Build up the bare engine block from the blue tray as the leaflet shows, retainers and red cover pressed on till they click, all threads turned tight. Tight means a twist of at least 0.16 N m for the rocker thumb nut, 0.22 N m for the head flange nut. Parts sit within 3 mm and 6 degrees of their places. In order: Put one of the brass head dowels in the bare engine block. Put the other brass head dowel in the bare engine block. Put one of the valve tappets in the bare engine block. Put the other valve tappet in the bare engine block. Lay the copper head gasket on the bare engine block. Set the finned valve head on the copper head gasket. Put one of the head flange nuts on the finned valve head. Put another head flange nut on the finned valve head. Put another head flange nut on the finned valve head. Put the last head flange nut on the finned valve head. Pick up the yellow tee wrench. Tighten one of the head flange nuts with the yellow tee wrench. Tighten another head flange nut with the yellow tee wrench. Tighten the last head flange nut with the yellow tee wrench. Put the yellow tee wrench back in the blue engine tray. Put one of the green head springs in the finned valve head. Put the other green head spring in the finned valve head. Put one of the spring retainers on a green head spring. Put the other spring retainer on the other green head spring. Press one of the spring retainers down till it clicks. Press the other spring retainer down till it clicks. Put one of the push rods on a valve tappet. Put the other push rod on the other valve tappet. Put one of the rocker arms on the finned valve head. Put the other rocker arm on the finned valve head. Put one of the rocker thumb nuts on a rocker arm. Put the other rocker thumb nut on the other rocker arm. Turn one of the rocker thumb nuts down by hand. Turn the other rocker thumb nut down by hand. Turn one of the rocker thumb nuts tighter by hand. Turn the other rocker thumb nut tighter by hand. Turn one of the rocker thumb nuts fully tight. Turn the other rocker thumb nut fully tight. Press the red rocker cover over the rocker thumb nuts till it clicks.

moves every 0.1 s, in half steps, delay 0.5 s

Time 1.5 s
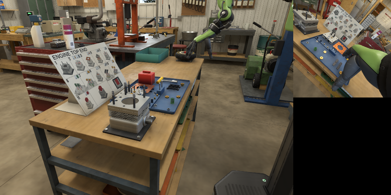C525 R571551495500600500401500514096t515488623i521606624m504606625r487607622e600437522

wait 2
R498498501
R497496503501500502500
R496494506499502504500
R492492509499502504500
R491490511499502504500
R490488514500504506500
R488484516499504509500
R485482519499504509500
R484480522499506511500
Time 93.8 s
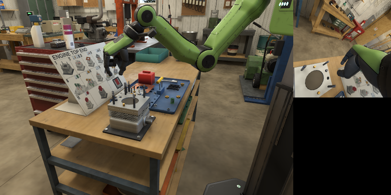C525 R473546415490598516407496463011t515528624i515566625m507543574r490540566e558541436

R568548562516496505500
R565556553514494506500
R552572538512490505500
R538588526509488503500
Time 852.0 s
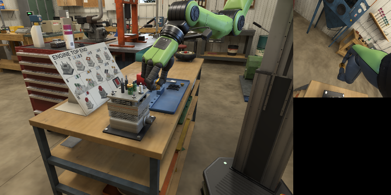C525 R506546367482598504446493416008t517531606i518562608m506545565r490543557e578508436

B500500459
R501500497 B500500477
hold
R501500496
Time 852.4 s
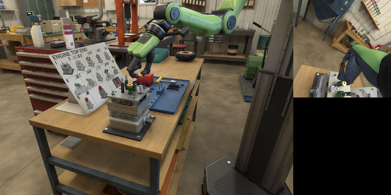C525 R493546395483598507432493427008t517531606i518562608m506545565r490543557e576508449

hold
hold
hold
hold
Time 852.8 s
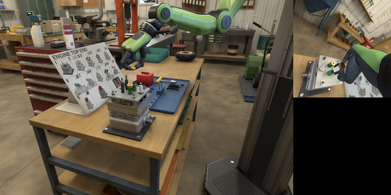C525 R488546412484598508425493434008t517531606i518562608m506545565r490543557e576508459

R499508509500502500500
R496514514500504500500
R497512511
hold
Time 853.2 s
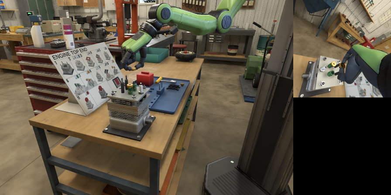C525 R488546411484598508425493434008t517531606i518562608m506545565r490543557e576508459

hold
hold
hold
Rt501501499
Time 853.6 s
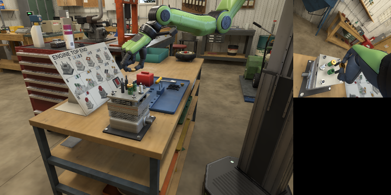C525 R487548413484598509424493435008t517531606i518562608m506545565r490543557e576508460

R500502500
R500518500
R502536499499502498500
R504540499
R502532499
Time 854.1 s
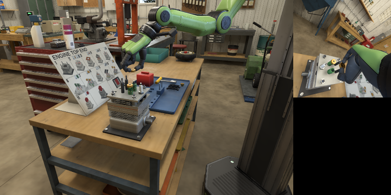C525 R487548413484598509424493435008t517531606i518562608m506545565r490543557e576508460

R500518500
hold
hold
hold
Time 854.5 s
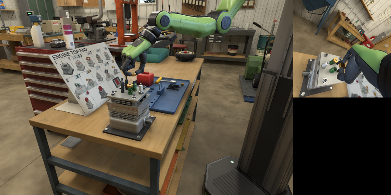C525 R487553413485598508424494436008t518531606i518562608m506545565r490543557e576508460

hold
hold
hold
hold
R501500497
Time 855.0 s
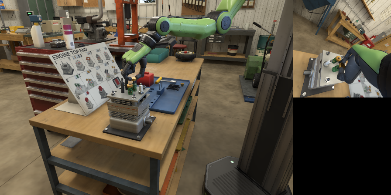C525 R487556413485598508423494436008t518531606i518562608m506545565r490543557e576508460

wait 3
R500500500501500502500
R500500500501498502500
R502500499501498504500
R502500499501496504500
R502500499501496504500
hold
R500500500499498504500
hold
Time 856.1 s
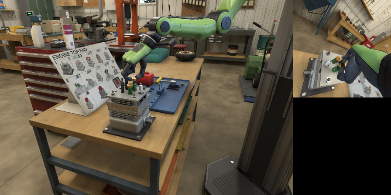C525 R487556413484598508424493435008t518531606i518562608m506545565r490543557e576509460

R502502499501498504500
hold
R502506499501498502500
R500508500
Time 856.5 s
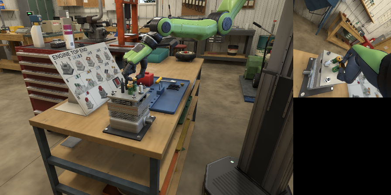C525 R487556413480598508426491433008t518531606i518562608m506545565r490543557e578510461

R500508500
hold
hold
R500500500
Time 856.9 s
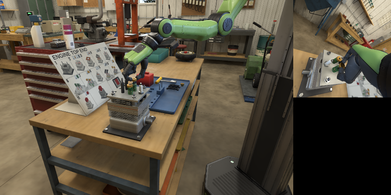C525 R488557413479597508427490433008t518531606i518562608m506545565r490543557e578510461

R502498499
R502500499
R502504499t498502499
hold
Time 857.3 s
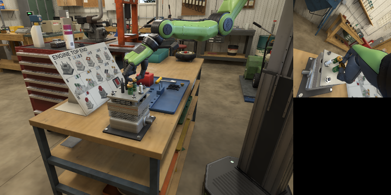C525 R488557413478597508427489432008t518531606i518562608m506545565r490543557e578510461

R501504502
hold
hold
R498500501
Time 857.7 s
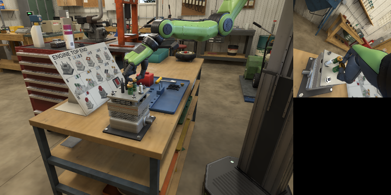C525 R488557412478597508427489432008t518531606i518562608m506545565r490543557e579510461

R496496501
R496500501
R498504501
R500506500
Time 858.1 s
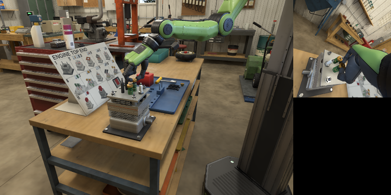C525 R488557412478597508427489432008t517531606i518562608m506545565r490543557e579510461

hold
hold
R501500497
R501496497
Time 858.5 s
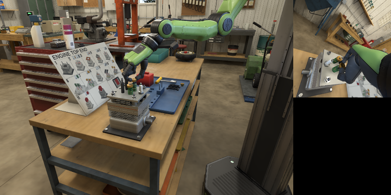C525 R487557413478597509427490432008t517531606i518562608m506545565r490543557e578510461

R501500497
R500504500
R502506499
hold
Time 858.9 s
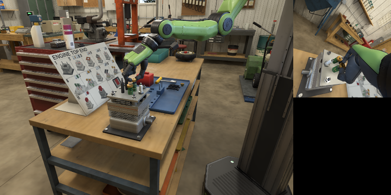C525 R487557413478597509427489432008t516531606i518562608m506545565r490543557e578510461

Rt501501499
hold
hold
R501500502
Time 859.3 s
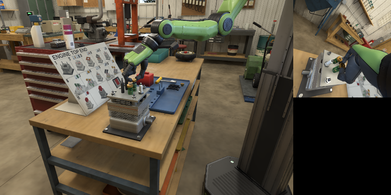C525 R488557412478597508427489432008t516531606i518562608m506545565r490543557e578510461

R501496504
R499500504
R499504503
R500504500
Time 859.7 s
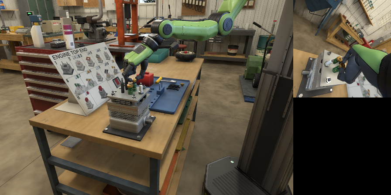C525 R488557412478597508427489432008t517531606i518562608m506545565r490543557e578510461

R500504500
hold
hold
R500496500
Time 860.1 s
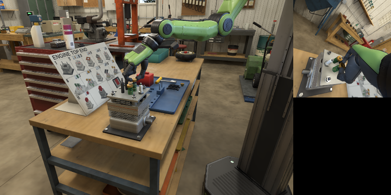C525 R488557413478597509427490432008t518531606i518562608m506545565r490543557e579510461

R500490500
hold
hold
hold
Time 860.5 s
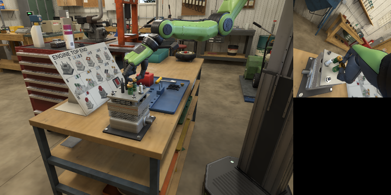C525 R488557413478597509427489432008t518531606i518562608m506545565r490543557e578510461

hold
R500498500
hold
hold
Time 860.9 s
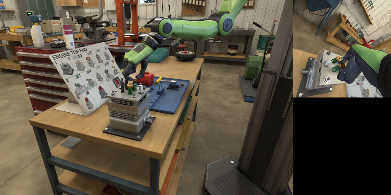C525 R488556413478597509427490432008t518531606i518562608m506545565r490543557e579510461

hold
R500500500502498499500
R500500500503496501500
R500500500503496501500
R502502499503496501500
R500502500503496501500
R500502500503496503500
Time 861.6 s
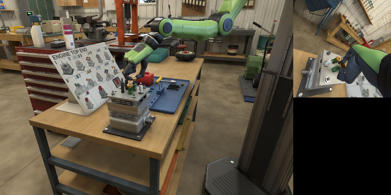C525 R488556413478597509427490432008t518531606i518562608m506545565r490543557e579510461

hold
R503500501503498501500
hold
R500500500
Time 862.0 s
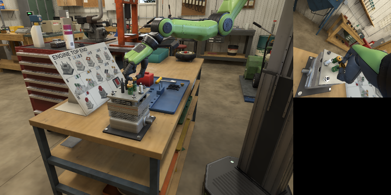C525 R488556413477597510429490430008t518531606i518562608m506545565r490543557e578510461

hold
hold
hold
R500504500
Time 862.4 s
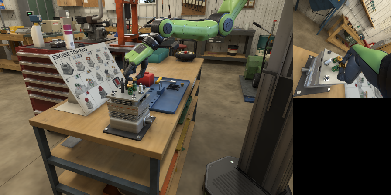C525 R488557413475596511431491428008t518531606i518562608m506545565r490543557e579510461

R500508500
hold
hold
hold
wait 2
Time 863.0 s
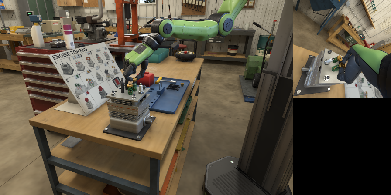C525 R488557413475596511431491428008t518531606i518562608m506545565r490543557e579510461

R502502499
R501504497
hold
hold
R500500500
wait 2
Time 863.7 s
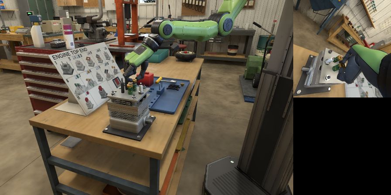C525 R488558413475596511431491428008t518531606i518562608m506545565r490543557e579510461

Ri500497499
Rt500501500i500499500
Rt500498500i500502500
Rt500497500i500503500
Rt500495501i500504499
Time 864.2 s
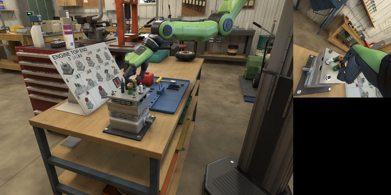C525 R488558413475596511431491428008t518531606i518562608m506545565r490543557e579510461

Rt499496500i499505500m500499502r500499502
Rm500499505r500499505
Rm500499507r500498506
R500492500m500500506r500499505
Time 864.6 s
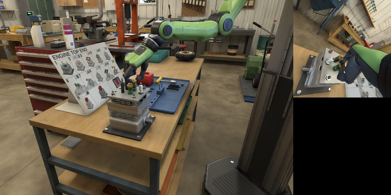C525 R488558413475596511431491428010t518529606i518564608m506545565r490543557e579510461

R500476500m500500504r500499504
R502474499
R502486499
Rr500500501
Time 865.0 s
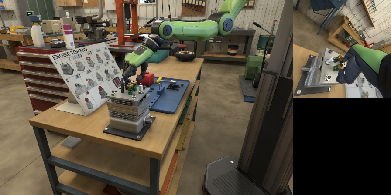C525 R487558413475596511431491428016t517525606i517569608m506543570r490541562e579510461

hold
hold
hold
R500484500
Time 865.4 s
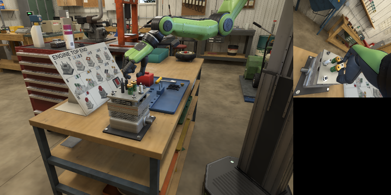C525 R488554413475596511431491428016t517525606i517569608m506543574r490540565e579510461

R500468500500498500500
R500462500
R499468498
R500482500500500500500
R500494500
hold
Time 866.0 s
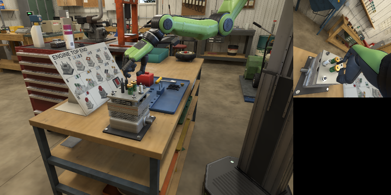C525 R488551413475596511431491428016t517525606i517569608m506543574r490540566e579510461

hold
Rt501499501i500501502
Rt501494509i498508510
Rt501481517i498522516
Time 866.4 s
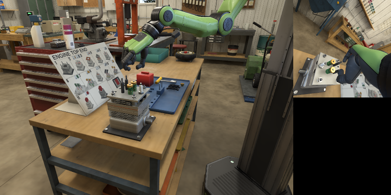C525 R488547413475596511431491428016t517525606i517569608m506543574r490540566e578510461

Rt499471515i498529512
Rt500472507i500522505
Rt498482500i501513499
Rt498492498
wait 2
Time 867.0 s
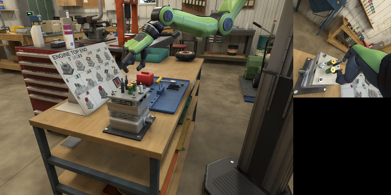C525 R488547413475596511431491428030t518517617i515580620m506543574r490540566e578510460

hold
R500502500497504497500t500514501i500493500
R502506499493510492500t500518502i500489500
R500508500490516488500t500516501i500489500
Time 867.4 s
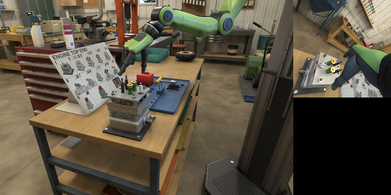C525 R488547413475596511431491428069t516489623i515602625m506543574r490540566e578510461

R500510500487520485500t500514500i500490499
R500508500485522486500t500512500i500488500
R500508500485522486500t500512500i500488500
R500506500490518488500t500510500i500488500
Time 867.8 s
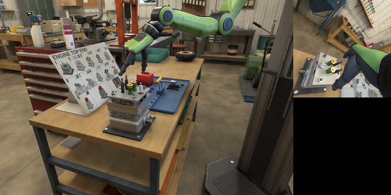C525 R488547413476596511431491429065t515491623i515600626m506543574r490540566e578510460

R499504498493512492500t500509500i500488500
Rt500508500i500488500
R502502499497502499500t500509500i500488500
Rt500510500i501489500
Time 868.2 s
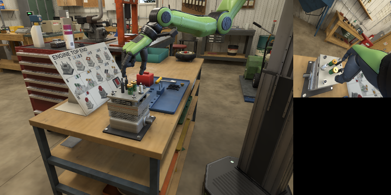C525 R488549413487599505420492440036t515512624i515583625m506543574r490540566e577509461

R500500500500500500500t500510500i501494500
Rt500504500i500497500
Rt500502500
Rt500505498i501493498r500500499
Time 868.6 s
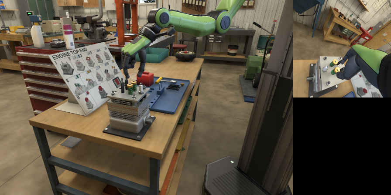C525 R488550412493600500415494448017t515524624i515568626m506543574r490540566e576508460

Rt500502500i500499500r500501500
Rt500499500r500500501
R502510499t500502499i500498499r500500499
R502522499t500501500i500501500r500499500
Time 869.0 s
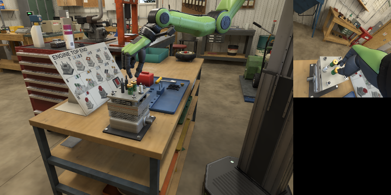C525 R488550412493600500414494449001t515534625i516558626m506543574r490540566e576508461

R500524500
R500516500t500499501r500500501
R500506500
hold
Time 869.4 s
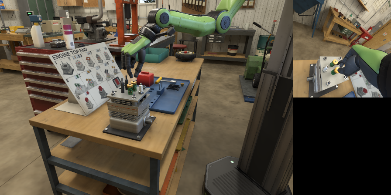C525 R488550412493600500414494449000t515536624i516556625m506543574r490540566e576508461

hold
R500504500
hold
hold
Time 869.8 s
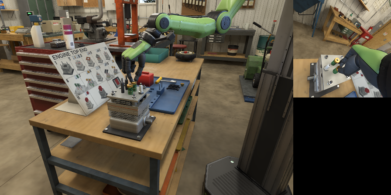C525 R488554412493600500414494449000t515537624i516557625m506543574r490540566e576508461

R500510500t500499500
R500516500
R500522500t500499500
R500526500
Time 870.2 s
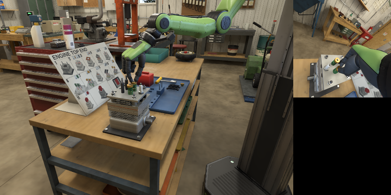C525 R488554412493600500414494449000t515537624i516557625m506543574r490540566e576508461

hold
Rt501505499i501495499m500500499r500500499
Rt501510497i502489496m500500497r500500497
Rt502515495i503486494
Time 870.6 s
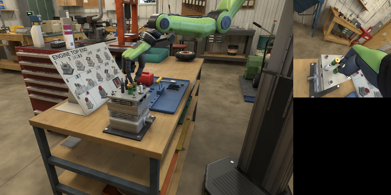C525 R488554412493600500414494449000t515537624i516557625m506543574r490540566e576508461

Rt502513496i502488495m500500497r500500497
R500512500t501512496i501489496m500500497r500500497
R500502500m500500497r500500497
R498500501m500500497r500500497
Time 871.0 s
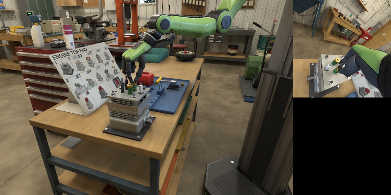C525 R488555412492600500414493449000t515537624i516556625m506543574r490540566e576508461

Rt502510497i502490496m500500497r500501497
R501500502t501509498i501492497m500500497r500501497
Rt501507498i501493497m500500497
Rt501503499i501495498m500501498r500501498
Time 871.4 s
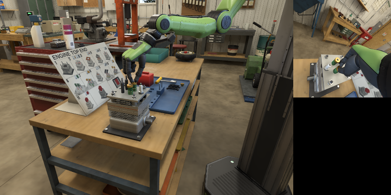C525 R489555412493600500414494449000t515538624i516556625m507544570r490540562e576508461

Rt500502499i500497499m500501500r500501500
Rm500500502r500500502
R500500500m500499503
R500498500t500503499r500500502
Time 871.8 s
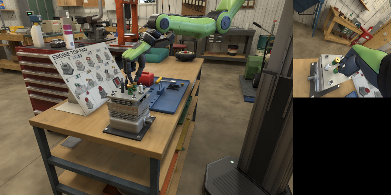C525 R489555412493600500414494449000t515538624i516556625m507544566r490541558e576508461

R500484500i500496499
R500470500
R499474498t500497501i500503501m500500506r500498507
hold
Rr500499505
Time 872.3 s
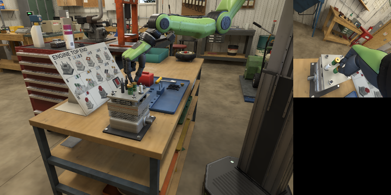C525 R489554412493600500414494449000t515538624i516557625m507544567r490541559e576508461

Rm499500502
hold
Rm500500501
hold
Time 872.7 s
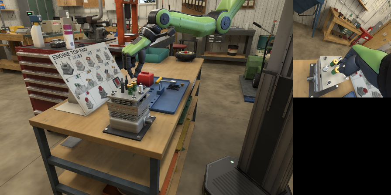C525 R489550412493600500414494449000t515538624i516555625m507543571r490540564e576508461

hold
R493502483500498500500
R486504469500494500500
R483502461500494500500
R487502466500494500500
R493500479
